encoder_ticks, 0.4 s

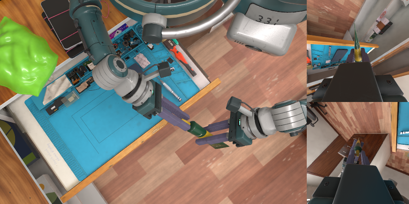R joints 63 73 -63 105 124 -54 88, 372 -158 179, 27 77 -58, -86 -8 -51, 19. L joints 60 10 -57 88 63 -71 141, 397 -104 124, 21 -63 -75, 94 -9 34, 20. Torso joints 378. Camera 474 -230 886, -19 -1 -98, -13 99 1
2770,2882,1330,3247,3458,1431,3052,19,2731,2157,1394,3046,2767,1241,3649,20,378

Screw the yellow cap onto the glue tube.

2705,2870,1407,3244,3435,1412,2479,19,2731,2157,1394,3045,2767,1241,3649,13,378
